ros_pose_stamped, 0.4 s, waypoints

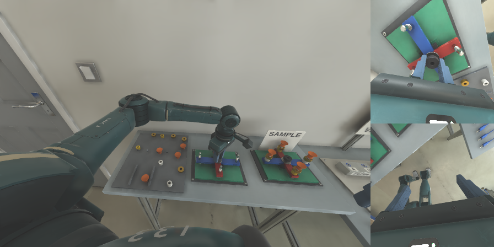R 331 -279 258, 0 0 -100, 0 -100 0, 110. L 475 47 64, 0 0 -100, -91 41 0, 28. Base. Camera 108 36 503, 72 33 -61, 42 -91 0
right_pose: {position: {x: 0.3307, y: -0.2794, z: 0.2576}, orientation: {x: -1.000, y: 0.001, z: 0.000, w: 0.000}}
right_gripper: {position: 0.1100}
left_pose: {position: {x: 0.4745, y: 0.0473, z: 0.0640}, orientation: {x: 0.545, y: -0.838, z: 0.001, w: 0.001}}
left_gripper: {position: 0.0282}
base: {forward: 0.0000, left: 0.0000, turn_left: 0.000}

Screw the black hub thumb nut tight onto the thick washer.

right_pose: {position: {x: 0.3308, y: -0.2795, z: 0.2580}, orientation: {x: -1.000, y: 0.001, z: 0.000, w: 0.000}}
left_pose: {position: {x: 0.4745, y: 0.0472, z: 0.0640}, orientation: {x: 0.093, y: -0.996, z: 0.000, w: 0.001}}
left_gripper: {position: 0.0000}
base: {forward: -0.0002, left: -0.0001, turn_left: 0.000}
